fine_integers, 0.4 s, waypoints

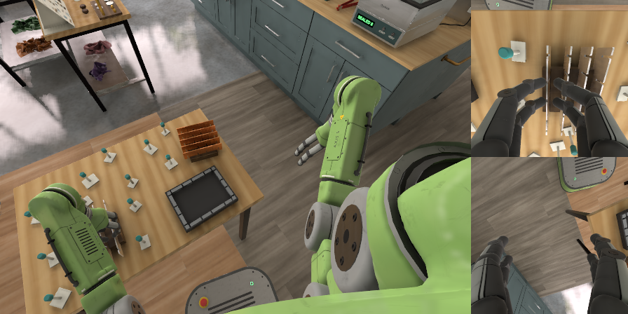R 384 -414 973, 0 0 -100, 19 98 0, 126, tips 18 -74 147, 18 74 147, -18 74 147, -18 -74 147. L 411 306 837, 0 0 -100, -20 98 0, 11, tips 18 13 147, 18 -13 147, -18 -14 147, -18 14 147. Base. Camera 98 -23 1588, 51 -17 -84, -32 -95 0
38401,-41382,97289,-3013,-31265,-53,12610,1845,-7384,14667,1842,7365,14673,-1842,7366,14673,-1842,-7366,14673,41114,30563,83718,-3172,31243,-19,1083,1842,1340,14652,1842,-1343,14651,-1842,-1352,14667,-1842,1351,14657,0,0,0

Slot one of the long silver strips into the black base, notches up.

38411,-41370,97295,-3014,-31263,-56,12610,1845,-7381,14669,1842,7362,14675,-1842,7362,14675,-1842,-7362,14675,41258,30011,82203,-3163,31241,-13,1108,1842,1334,14655,1842,-1408,14658,-1842,-1383,14664,-1842,1413,14663,-9,9,-1
